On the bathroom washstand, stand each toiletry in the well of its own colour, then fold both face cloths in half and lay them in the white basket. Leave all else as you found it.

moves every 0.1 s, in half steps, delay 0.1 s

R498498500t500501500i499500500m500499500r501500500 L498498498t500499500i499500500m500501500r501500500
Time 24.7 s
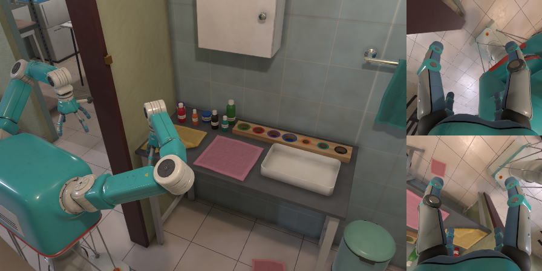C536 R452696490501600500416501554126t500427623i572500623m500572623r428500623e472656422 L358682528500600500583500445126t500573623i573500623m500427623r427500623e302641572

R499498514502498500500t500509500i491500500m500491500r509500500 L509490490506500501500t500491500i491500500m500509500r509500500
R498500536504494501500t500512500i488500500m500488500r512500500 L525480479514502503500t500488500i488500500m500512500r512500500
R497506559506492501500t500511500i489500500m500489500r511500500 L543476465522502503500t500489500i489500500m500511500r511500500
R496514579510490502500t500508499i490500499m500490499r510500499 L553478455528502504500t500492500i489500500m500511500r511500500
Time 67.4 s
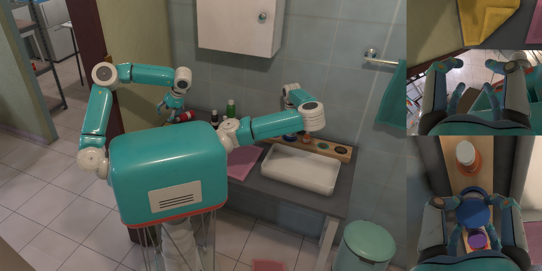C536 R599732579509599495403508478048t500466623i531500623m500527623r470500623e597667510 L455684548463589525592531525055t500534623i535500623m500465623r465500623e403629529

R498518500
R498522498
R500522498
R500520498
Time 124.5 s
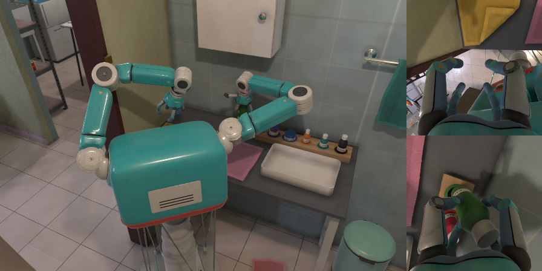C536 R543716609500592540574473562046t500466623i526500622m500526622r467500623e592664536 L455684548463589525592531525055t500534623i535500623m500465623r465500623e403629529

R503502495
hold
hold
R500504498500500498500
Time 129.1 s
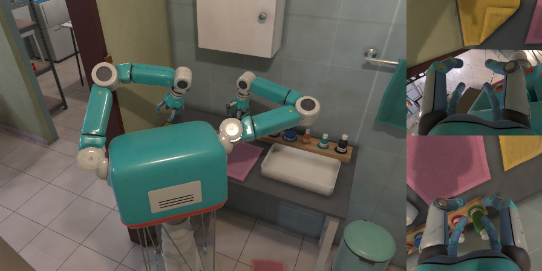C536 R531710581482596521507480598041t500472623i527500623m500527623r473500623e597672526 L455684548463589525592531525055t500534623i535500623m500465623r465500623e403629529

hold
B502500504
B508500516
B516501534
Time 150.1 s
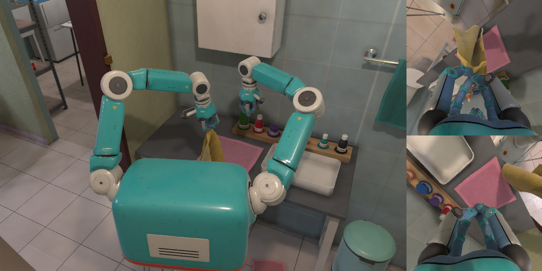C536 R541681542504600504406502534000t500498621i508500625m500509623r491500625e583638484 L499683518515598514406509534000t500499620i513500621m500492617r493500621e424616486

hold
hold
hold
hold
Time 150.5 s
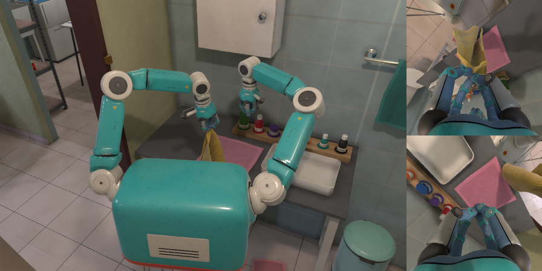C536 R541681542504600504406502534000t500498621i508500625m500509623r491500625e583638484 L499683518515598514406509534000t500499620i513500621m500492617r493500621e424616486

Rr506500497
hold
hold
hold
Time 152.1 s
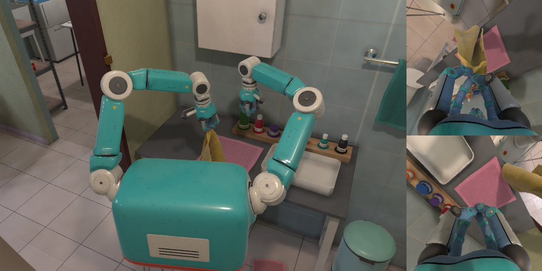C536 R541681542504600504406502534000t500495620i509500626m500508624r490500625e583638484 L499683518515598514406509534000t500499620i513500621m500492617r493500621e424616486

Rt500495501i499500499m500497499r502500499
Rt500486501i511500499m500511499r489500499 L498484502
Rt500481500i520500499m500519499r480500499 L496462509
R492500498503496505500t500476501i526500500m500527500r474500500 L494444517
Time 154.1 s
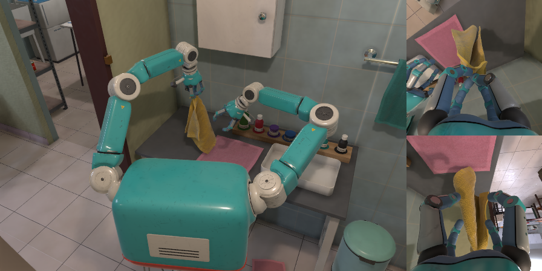C536 R512692544443577527419452466067t500460623i539500623m500540623r460500624e598655483 L485667560509597522402506517000t500499620i513500621m500492617r493500621e425626500

R465514502516478520500 L498498498502500500500
R471512502512480517500
R478506499509486512500e500522510
R486502499506492508500
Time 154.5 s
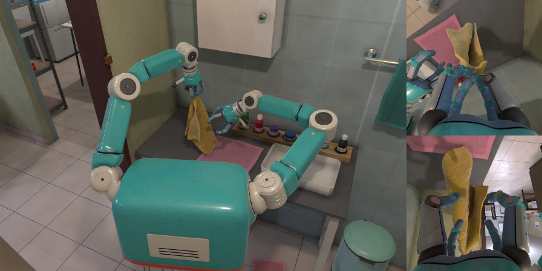C536 R505695545429566525432446450067t500460623i539500623m500540623r460500624e599663486 L485668560509597523402505517000t500499620i513500621m500492617r493500621e425626500

hold
hold
L500496498
hold
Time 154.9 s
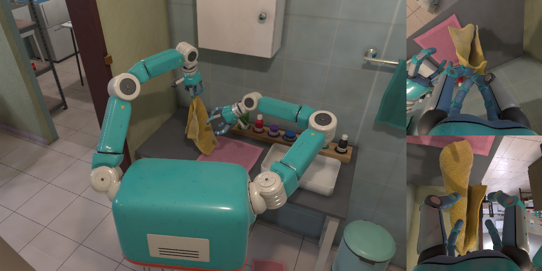C536 R504695545427564525435446447067t500460623i539500623m500540623r460500624e599664487 L485668560509597523402505517000t500499620i513500621m500492617r493500621e425626500

hold
R501498496
hold
hold
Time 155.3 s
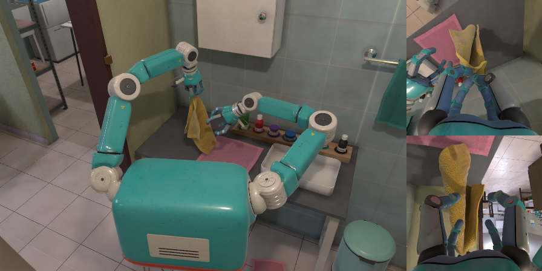C536 R504695545427564525435446447067t500460623i539500623m500540623r460500624e599664486 L485667560509597523402505517000t500499620i513500621m500492617r493500621e425626500

hold
hold
hold
hold
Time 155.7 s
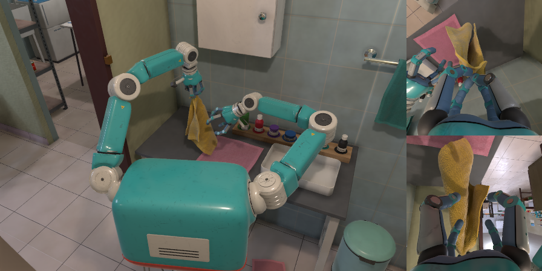C536 R504695545427564525435446447067t500460623i539500623m500540623r460500624e599664486 L485667560509597523402505517000t500499620i513500621m500492617r493500621e425626500

hold
hold
hold
hold
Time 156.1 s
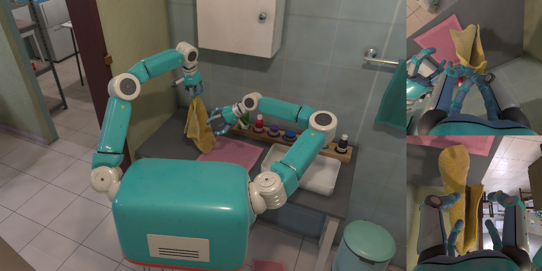C536 R504695545427564525435446447067t500460623i539500623m500540623r460500624e599664486 L485667560509597523402505517000t500499620i513500621m500492617r493500621e425626500

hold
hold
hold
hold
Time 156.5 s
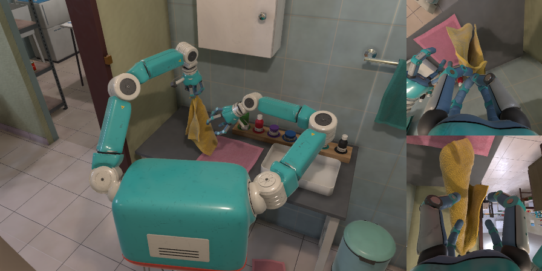C536 R504695545427564525435446447067t500460623i539500623m500540623r460500624e599664486 L485667560509597523402505517000t500499620i513500621m500492617r493500621e425626500

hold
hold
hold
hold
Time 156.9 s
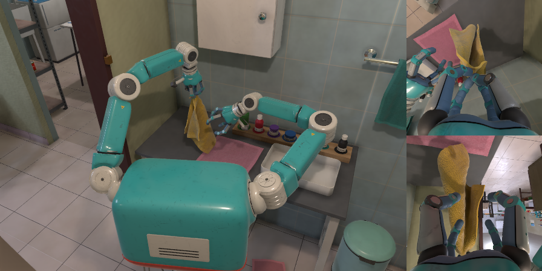C536 R504695545427564525435446447067t500460623i539500623m500540623r460500624e599664486 L485667560509597523402505517000t500499620i513500621m500492617r493500621e425626500

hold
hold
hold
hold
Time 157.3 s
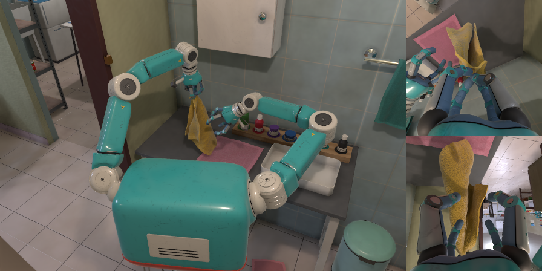C536 R504695545427564525435446447067t500460623i539500623m500540623r460500624e599664486 L485667560509597523402505517000t500499620i513500621m500492617r493500621e425626500

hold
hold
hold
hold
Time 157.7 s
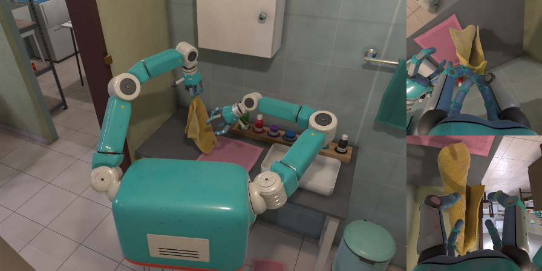C536 R504695545427564525435446447067t500460623i539500623m500540623r460500624e599664486 L485667560509597523402505517000t500499620i513500621m500492617r493500621e425626500

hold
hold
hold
R492502492500512500500t500501501i498500500m500498500r502500500
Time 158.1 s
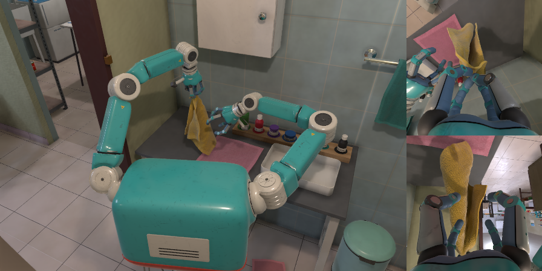C536 R504695545427564525435446447067t500460623i539500623m500540623r460500624e599664486 L485667560509597523402505517000t500499620i513500621m500492617r493500621e425626500

R482508488500524498500t500504501i495500500m500495500r506500500
R477510484500532498500i495500500
R473510482500536498500t500505500i496500500m500495500e474434490
R473512482500538500500t500506498i491500498m500491498r509500497e463430492
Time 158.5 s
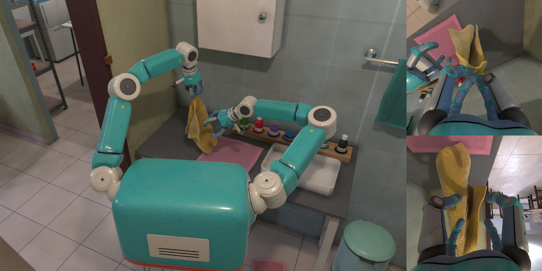C536 R500698543433565537426446460060t500463624i536500623m500536623r464500624e598658485 L485667560509597523402505517000t500499620i513500621m500492617r493500621e425626500

R472512479500538500500t500502500i499500500m500498500r501500500e463452502
R472512479500538500500e467484517
R473510484502538500500r497500501
R473510486502538502500i501500500
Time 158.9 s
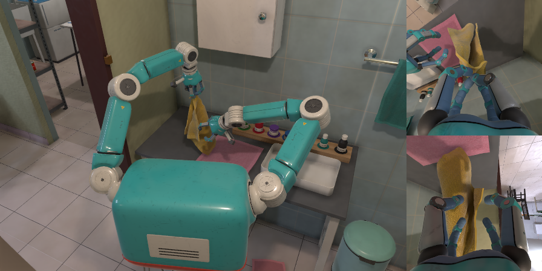C536 R495701539446565553418446481053t500466623i533500623m500533623r467500623e590648486 L485667560509597523402505517000t500499620i513500621m500492617r493500621e425626500

R473508484502536502500
R478506487502528502500
R486502491502518500500
R493500494500508500500
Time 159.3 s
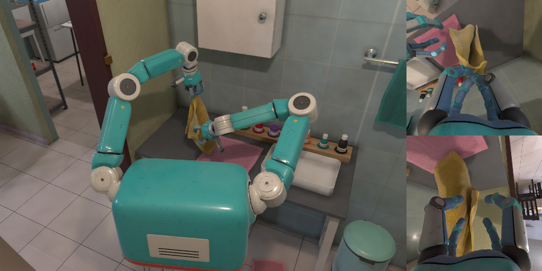C536 R490704536458564565416446500054t500466624i533500623m500533623r466500623e581649492 L485667560509597523402505517000t500499620i513500621m500492617r493500621e425626500

hold
hold
hold
hold
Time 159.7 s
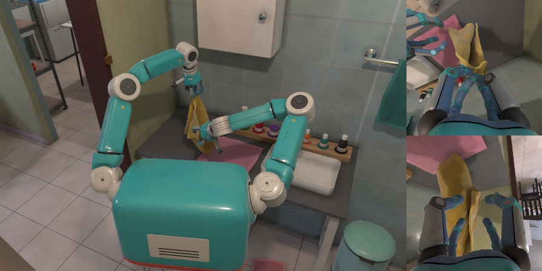C536 R489704536460564565416446502054t500466624i533500623m500533623r466500623e579648493 L485667560509597523402505517000t500499620i513500621m500492617r493500621e425626500

R493504511t500504500i496500500m500496500r504500500
R487512522t500506498i493500498m500492498r508500498
R484516527t500504500i497500500m500497500r504500500
R484514527t500506498i493500498m500492498r508500498
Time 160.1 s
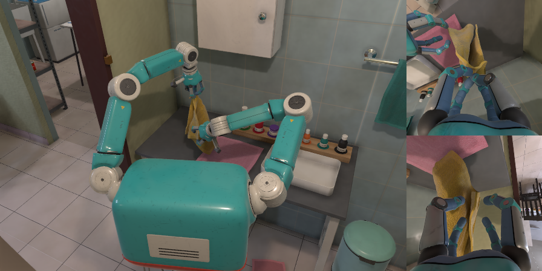C536 R488706539460564565416446502046t500470623i529500622m500529623r470500623e578650495 L485667560509597523402505517000t500499620i513500621m500492617r493500621e425626500

R484514527t500500501i501500501m500501501r499500501
R486514527
R486514524r497500501
R489510520
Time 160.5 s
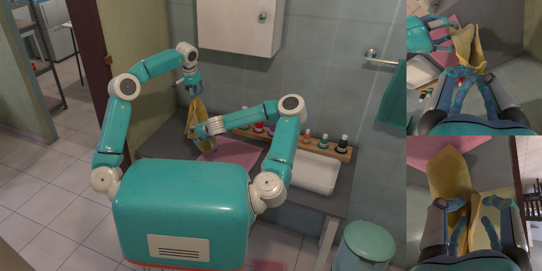C536 R484709546460564565416446502044t500471623i529500623m500528623r471500623e574653499 L485667560509597523402505517000t500499620i513500621m500492617r493500621e425626500

R493504511
hold
hold
Rt500505500i496500500m500495500r505500500
